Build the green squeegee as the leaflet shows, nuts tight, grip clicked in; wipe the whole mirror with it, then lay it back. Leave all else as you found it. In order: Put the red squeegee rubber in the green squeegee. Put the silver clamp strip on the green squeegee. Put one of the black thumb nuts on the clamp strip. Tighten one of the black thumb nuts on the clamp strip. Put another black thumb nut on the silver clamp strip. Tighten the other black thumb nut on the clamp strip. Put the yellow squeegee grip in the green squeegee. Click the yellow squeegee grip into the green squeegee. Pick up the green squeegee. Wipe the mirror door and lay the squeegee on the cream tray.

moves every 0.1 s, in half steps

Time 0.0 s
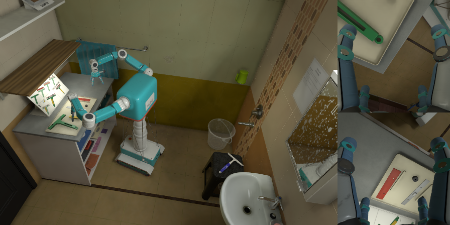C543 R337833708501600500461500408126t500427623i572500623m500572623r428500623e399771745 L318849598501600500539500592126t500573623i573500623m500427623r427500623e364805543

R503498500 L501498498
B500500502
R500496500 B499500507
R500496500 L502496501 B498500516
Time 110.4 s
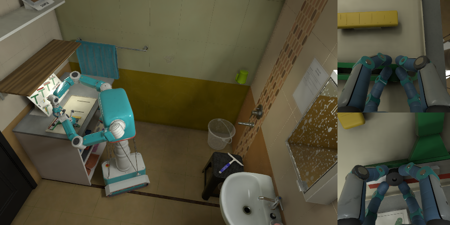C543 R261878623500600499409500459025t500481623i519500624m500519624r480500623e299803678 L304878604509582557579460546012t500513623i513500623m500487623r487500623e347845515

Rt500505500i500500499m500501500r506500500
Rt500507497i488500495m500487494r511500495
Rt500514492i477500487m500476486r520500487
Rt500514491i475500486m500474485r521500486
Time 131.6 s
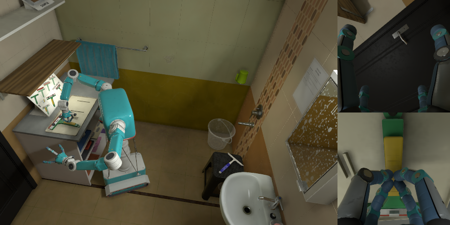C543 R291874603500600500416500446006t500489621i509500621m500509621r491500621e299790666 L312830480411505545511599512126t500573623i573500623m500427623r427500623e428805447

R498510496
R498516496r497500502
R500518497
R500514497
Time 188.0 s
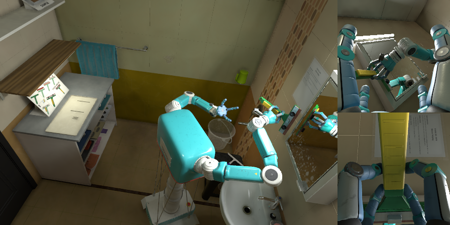C543 R680714490584499555538429440038t500475621i525500622m500526621r475500621e642733397 L616743520516430431405508470126t500573623i573500623m500427623r427500623e560793616

R503534507i461494470m497464478r539493473e501566471 L503534507e531548478
R501522506i461494470m497465478r539493473e500560473 L501522506e532542479
Ri461494470m497465478r539493473e496540470 Le531526478
Ri461494470m497465478r539493473
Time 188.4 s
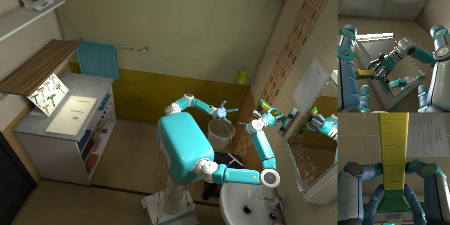C543 R680718490584499555538429440038t500475621i525500622m500526621r475500621e644743399 L616746520516430431405508470126t500573623i573500623m500427623r427500623e560800616

Ri461494470m497465478r539493473
Ri461494469m497465478r539493473
Ri461494469m497465478r539493473
R501504498i461494469m497465478r539493473
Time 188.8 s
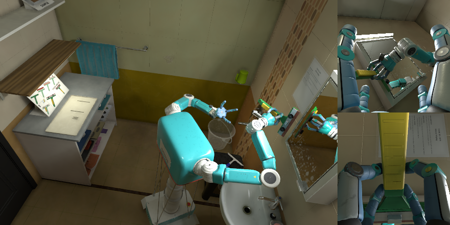C543 R680717490584499555538429440038t500475621i525500622m500526621r475500621e644743399 L616746520516430431405508470126t500573623i573500623m500427623r427500623e560800616

R500504486i461494469m497465478r539493473
R497502466i461494469m497465478r539493473 L501504506
R494504449498500499500i461494469m497465478r539493473
R492506435i461494469m497465478r539493473
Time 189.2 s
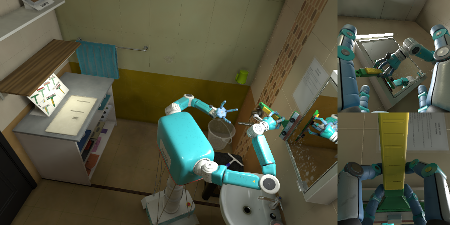C543 R679718481584499555538429441038t500475621i525500622m500526621r475500621e641744391 L616746521516430431405508470126t500573623i573500623m500427623r427500623e560800616

R491506423i461494469m497465478r539493473
R491506413i461494469m497465478r539493473
R490506407i461494469m497465478r539493473
R490506407i461494469m497465478r539493473
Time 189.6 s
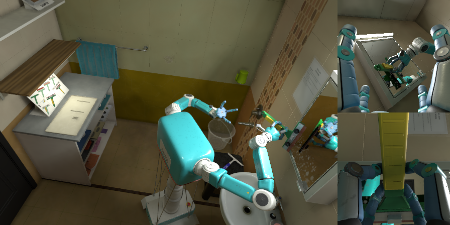C543 R676719460584498555538429441038t500475621i525500622m500526621r475500621e628746371 L616746520516430431405508470126t500573623i573500623m500427623r427500623e560800616

R490506410i461494469m497465478r539493473
R490506410i461494469m497465479r539493473
R490506410i461494469m497465479r539493473
R492508408497500500500i461494469m497465479r538493473e323482448
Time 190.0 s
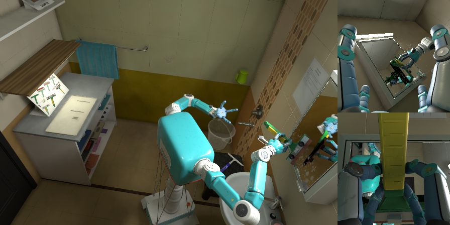C543 R674721439583499555538429441038t500475621i525500622m500526621r475500621e601744354 L616746520516430431405508470126t500573623i573500623m500427623r427500623e560800616

R492510411i461494469m497465479r538493473
R492508418499500502500i461494469m497465479r538493473
R494506425i461494469m497465479r538493473e394508491
R495500428500502497500i461494469m497465479r538493473e432538486
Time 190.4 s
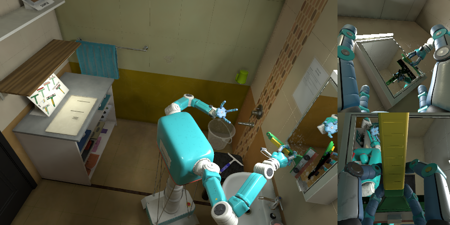C543 R672722419583499555539429441038t500475621i525500622m500526621r475500621e574742350 L616746521516430431405508470126t500573623i573500623m500427623r427500623e560800616

R497504439i461494469m497465479r538493473
R498506452500500500500i461493469m497465479r538493473
R496506470i461493469m498465479r538493474
R498502486i461493469m498465479r538493474
